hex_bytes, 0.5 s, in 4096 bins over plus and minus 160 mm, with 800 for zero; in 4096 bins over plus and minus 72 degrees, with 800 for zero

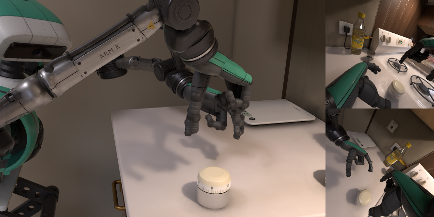R 95 226 559, 0 100 0, 85 0 53, 56, tips 15 -1 124, 15 95 126, 6 44 74, -10 40 66, -21 39 60. L 106 294 666, -7 55 -83, -99 4 11, 86, tips 15 3 124, 24 -97 125, 6 -97 125, -10 -40 66, -21 -39 59. Camera 393, 0 34 94, 100 0 0

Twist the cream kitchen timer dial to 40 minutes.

done
